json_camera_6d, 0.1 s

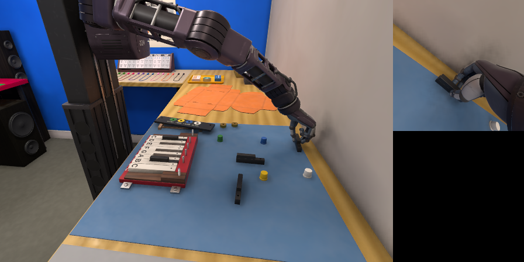R 338 27 692, 2 89 46, 98 7 -19, 10, tips 13 27 105, 20 49 105, 5 49 105, -8 34 55, -18 33 50. Base. Camera 374, -2 -89 -46
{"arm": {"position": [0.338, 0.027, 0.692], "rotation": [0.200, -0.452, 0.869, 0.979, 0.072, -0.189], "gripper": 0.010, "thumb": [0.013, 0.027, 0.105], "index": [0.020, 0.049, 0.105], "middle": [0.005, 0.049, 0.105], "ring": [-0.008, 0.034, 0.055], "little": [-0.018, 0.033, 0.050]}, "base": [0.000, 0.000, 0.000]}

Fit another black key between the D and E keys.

{"arm": {"position": [0.338, 0.022, 0.689], "rotation": [0.201, -0.452, 0.869, 0.979, 0.072, -0.189], "gripper": 0.000, "thumb": [0.014, 0.041, 0.100], "index": [0.019, 0.046, 0.104], "middle": [0.005, 0.043, 0.103], "ring": [-0.008, 0.034, 0.053], "little": [-0.018, 0.033, 0.048]}, "base": [0.000, 0.000, 0.000]}
